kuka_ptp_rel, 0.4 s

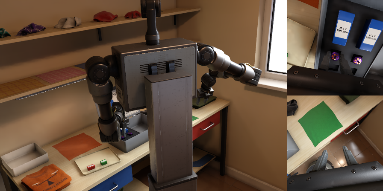R joints 0 62 -11 113 -62 -38 100, 428 -469 984, 43 0 -90, 0 -100 0, 46. L joints 8 -3 -21 89 -2 -97 48, 438 112 853, 0 0 -100, 42 -91 0, 27. Torso joints 938. Base. Camera -1118 421 1746, 89 -27 -36, -32 -95 -7

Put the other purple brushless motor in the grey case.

L: PTP_REL {A1 -0.02, A2 0.04, A3 0.00, A4 -0.67, A5 0.02, A6 0.71, A7 -0.02}
L: GRIP(18.7)
